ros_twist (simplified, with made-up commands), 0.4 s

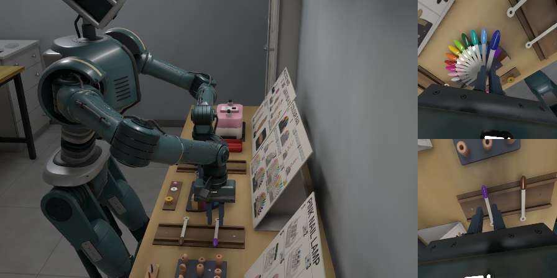R 410 -226 72, 1 0 -100, -100 0 -1, 20. L 360 -29 103, 0 0 -100, -81 -59 0, 8. Base. Camera 486 -1242 781, -8 91 -41, 100 8 -1

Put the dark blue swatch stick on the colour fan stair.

right_twist: {linear: {x: 0.000, y: 0.000, z: 0.000}, angular: {x: 0.00, y: 0.00, z: 0.00}}
right_gripper: {position: 0.020}
left_twist: {linear: {x: 0.000, y: -0.001, z: -0.058}, angular: {x: 0.02, y: -0.01, z: 0.00}}
left_gripper: {position: 0.000}
cmd_vel: {linear: {x: 0.000, y: 0.000}, angular: {z: 0.000}}
